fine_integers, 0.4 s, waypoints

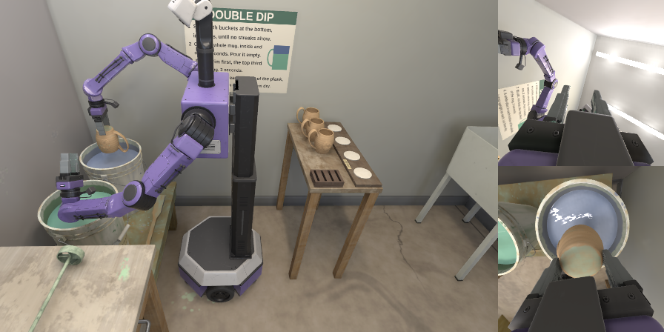R 589 -189 910, -1 3 -100, 11 -99 -3, 80. L 567 176 993, 2 -57 82, 3 82 57, 44. Base. Camera -43 1076 1629, -7 -80 -60, -100 5 5
58880,-18924,91037,-31063,-1752,167,7953,56726,17590,99331,6078,325,-207,4402,0,0,0

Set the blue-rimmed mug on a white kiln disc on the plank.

59028,-19784,97926,-28882,-1658,186,6943,56920,13654,100000,6827,379,-14,4402,1,0,-1
